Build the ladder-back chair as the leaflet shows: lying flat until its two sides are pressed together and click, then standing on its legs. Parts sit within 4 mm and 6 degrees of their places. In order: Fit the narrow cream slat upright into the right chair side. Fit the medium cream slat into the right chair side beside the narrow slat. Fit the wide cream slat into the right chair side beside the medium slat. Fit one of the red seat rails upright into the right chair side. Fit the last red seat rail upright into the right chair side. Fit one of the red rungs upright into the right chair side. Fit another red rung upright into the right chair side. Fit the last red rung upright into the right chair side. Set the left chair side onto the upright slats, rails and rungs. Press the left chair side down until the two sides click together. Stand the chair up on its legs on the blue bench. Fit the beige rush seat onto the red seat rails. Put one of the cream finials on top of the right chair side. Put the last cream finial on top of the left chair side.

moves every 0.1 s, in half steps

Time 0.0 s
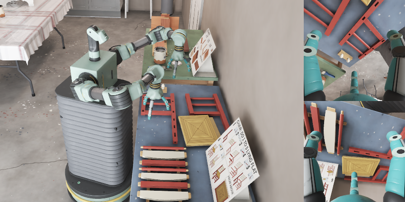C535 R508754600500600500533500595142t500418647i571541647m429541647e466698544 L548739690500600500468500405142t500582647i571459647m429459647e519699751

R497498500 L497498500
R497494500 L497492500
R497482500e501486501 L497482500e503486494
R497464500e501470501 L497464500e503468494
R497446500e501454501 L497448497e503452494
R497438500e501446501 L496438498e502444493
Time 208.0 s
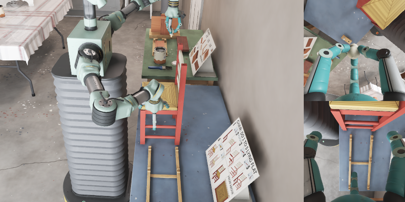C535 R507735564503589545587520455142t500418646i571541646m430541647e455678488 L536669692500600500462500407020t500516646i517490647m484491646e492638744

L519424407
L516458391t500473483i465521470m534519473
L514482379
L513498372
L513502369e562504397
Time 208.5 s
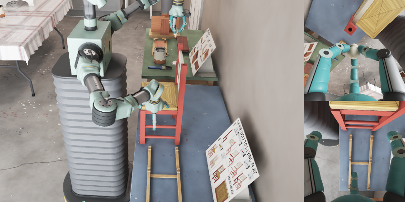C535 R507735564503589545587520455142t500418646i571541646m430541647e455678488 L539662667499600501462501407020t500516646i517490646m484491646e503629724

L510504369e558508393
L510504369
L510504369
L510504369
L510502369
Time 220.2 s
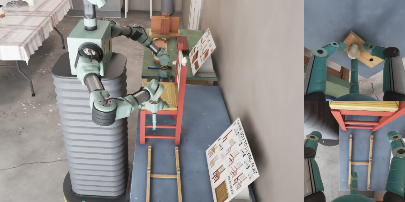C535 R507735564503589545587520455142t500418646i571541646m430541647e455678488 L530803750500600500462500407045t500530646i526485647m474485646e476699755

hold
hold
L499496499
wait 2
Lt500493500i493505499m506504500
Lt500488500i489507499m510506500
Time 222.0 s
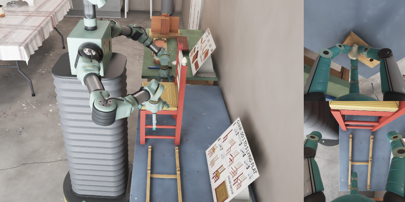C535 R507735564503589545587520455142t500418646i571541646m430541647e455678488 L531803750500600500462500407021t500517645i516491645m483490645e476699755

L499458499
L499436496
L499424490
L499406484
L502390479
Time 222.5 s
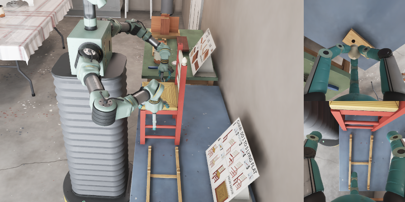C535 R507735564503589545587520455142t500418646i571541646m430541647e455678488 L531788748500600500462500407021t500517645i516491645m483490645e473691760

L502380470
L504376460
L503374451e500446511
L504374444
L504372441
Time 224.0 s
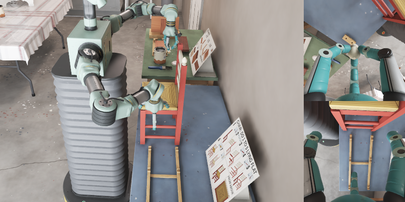C535 R507735564503589545587520455142t500418646i571541646m430541647e455678488 L535705711501600500462500407021t500517645i516491645m484490645e481659759

L506372439
L506372439
L506372439
L506372439
L506376439
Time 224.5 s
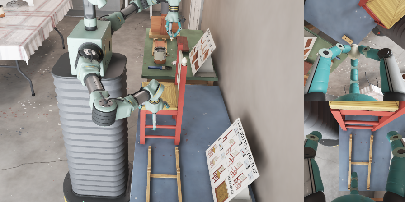C535 R507735564503589545587520455142t500418646i571541646m430541647e455678488 L537677698500600500462500407021t500517645i516491645m484490645e490643748

L509390431
L515412423
L524444409
L531472399
L537496391
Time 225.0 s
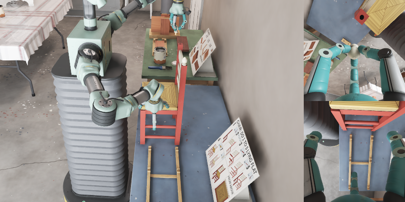C535 R507735564503589545587520455142t500418646i571541646m430541647e455678488 L541663679500600501462500407021t500517645i516491645m484490645e499629732

L538510392
L529524417
L515532449i467517474m532521474
L505526482
hold
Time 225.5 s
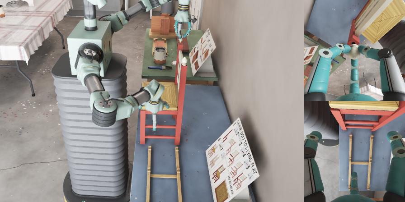C535 R507735564503589545587520455142t500418646i571541646m430541647e455678488 L546668664500600501462501407021t500517645i515491645m483490645e507631719

hold
hold
hold
hold
hold
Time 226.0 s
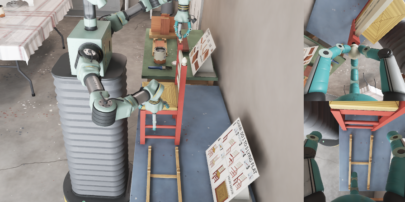C535 R507735564503589545587520455142t500418646i571541646m430541647e455678488 L546668664500600500462500407021t500517645i515491645m483490645e508631719

hold
L496500504
hold
hold
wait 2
L497500503
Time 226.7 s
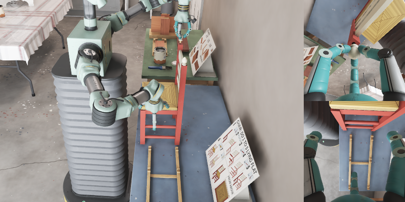C535 R507735564503589545587520455142t500418646i571541646m430541647e455678488 L546669665500600500462500407021t500517645i515491645m483490645e508632719

L498504504499500499500
L498508504e507518502
L498510504
L498510504
L497510503
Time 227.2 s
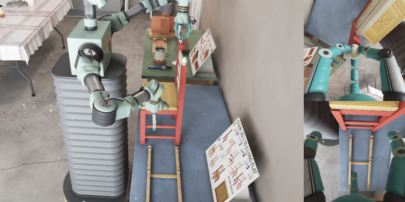C535 R507735564503589545587520455142t500418646i571541646m430541647e455678488 L547671665500600500462500408021t500517645i515491645m483490645e508634720

L497510503
L496512501
L497512503
L497512503
L497512503
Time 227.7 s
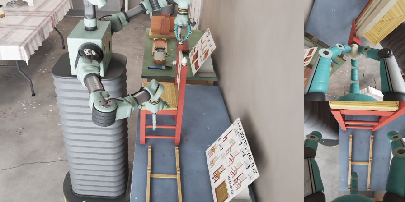C535 R507735564503589545587520455142t500418646i571541646m430541647e455678488 L547674665500600500462500407021t500517645i515491645m483490645e509636721

L497512503
L497508503
hold
hold
L497498503
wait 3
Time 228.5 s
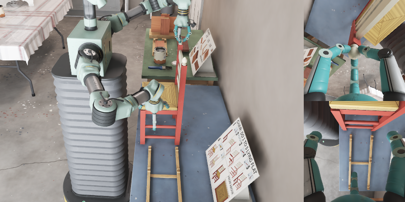C535 R507735564503589545587520455142t500418646i571541646m430541647e455678488 L547675665500600500462500407021t500517645i515491645m483490645e509637721

Lt500484492i478511487m521513487
Lt500497499i496502499m504503499
Lt500501500i501500500m499500500
Lt500502500i502499500m498499500
Lt500503499i502499499m498499499
Lt500506500i505497500m495497500
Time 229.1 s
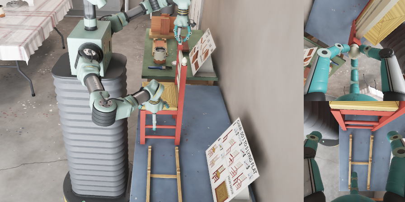C535 R507735564503589545587520455142t500418646i571541646m430541647e455678488 L546675665500600500462500407027t500520645i518490645m481489646e509637721

Lt500509501i508495501m493496501
Li507496501
Lm497498501
hold
L497490503t500501500
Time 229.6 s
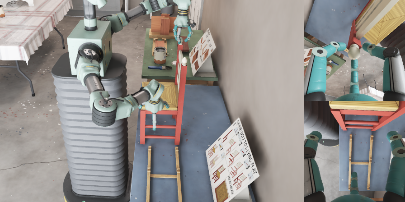C535 R507735564503589545587520455142t500418646i571541646m430541647e455678488 L546675665500600500462500407043t500529646i526485646m474485647e509637721

L497470503
L497452503
L496440504
L490444518t500507500i506496500m494496500
L480462546t500516500i514492500m486492500
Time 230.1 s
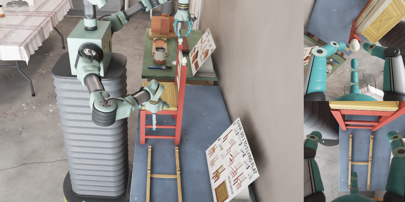C535 R507735564503589545587520455142t500418646i571541646m430541647e455678488 L546666666500600500462500407046t500531646i527484646m473485647e507630720

L471484577t500521500i519489500m481489500
L463500601
L460508612
L459510614
L460510612e443522576
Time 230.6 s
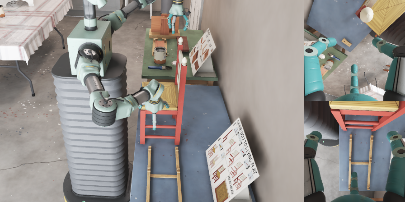C535 R507735564503589545587520455142t500418646i571541646m430541647e455678488 L540665686501600499462500407088t500552646i545474646m455474647e496631736

L460510609
L460510609
L458510609
L464508595
L476504562
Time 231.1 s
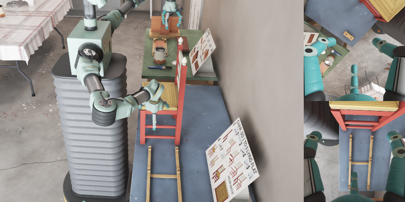C535 R507735564503589545587520455142t500418646i571541646m430541647e455678488 L532668710501600499462500407089t500552646i545474646m455474647e481635752

hold
hold
hold
hold
hold
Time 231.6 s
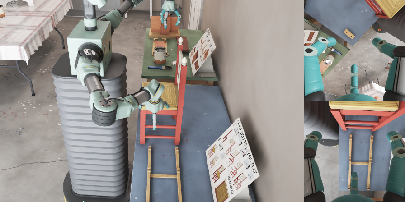C535 R507735564503589545587520455142t500418646i571541646m430541647e455678488 L531668713500600500462500407089t500552646i545474646m455474647e479636754

hold
L493496501
hold
hold
hold
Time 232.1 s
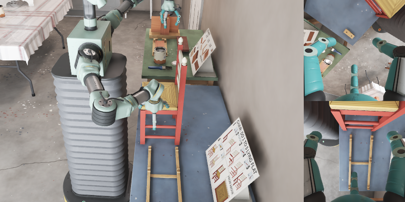C535 R507735564503589545587520455142t500418646i571541646m430541647e455678488 L530668713500600500462500407089t500552646i545474646m455474647e479636754

hold
hold
hold
hold
hold
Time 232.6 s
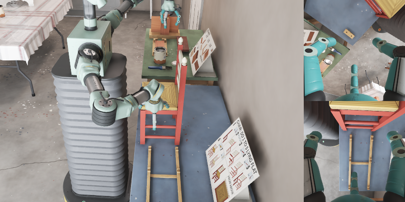C535 R507735564503589545587520455142t500418646i571541646m430541647e455678488 L531668713500600500462500407089t500552646i545474646m455474647e479636754

hold
hold
hold
hold
hold
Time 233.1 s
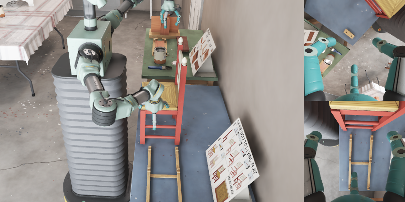C535 R507735564503589545587520455142t500418646i571541646m430541647e455678488 L531668713500600500462500407089t500552646i545474646m455474647e479636754

done
